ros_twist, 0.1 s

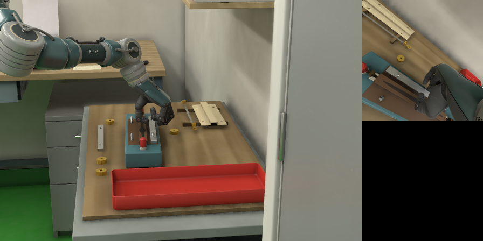R 507 -220 71, -16 0 -99, 99 -2 -16, 12, tips 17 28 106, 18 66 108, 6 43 74, -10 40 66, -21 39 59. Base. Camera 415 -1785 623, 10 94 -32, 99 -11 0

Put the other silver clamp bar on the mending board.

twist: {linear: {x: 0.005, y: 0.001, z: -0.018}, angular: {x: 0.00, y: 0.00, z: 0.00}}
gripper: {position: 0.011}
thumb: {thumb_x: 0.000, thumb_y: 0.000, thumb_z: 0.000}
index: {index_x: 0.000, index_y: 0.000, index_z: 0.000}
middle: {middle_x: 0.000, middle_y: 0.000, middle_z: 0.000}
ring: {ring_x: 0.000, ring_y: 0.000, ring_z: 0.000}
little: {little_x: 0.000, little_y: 0.000, little_z: 0.000}
cmd_vel: {linear: {x: 0.000, y: 0.000}, angular: {z: 0.00}}
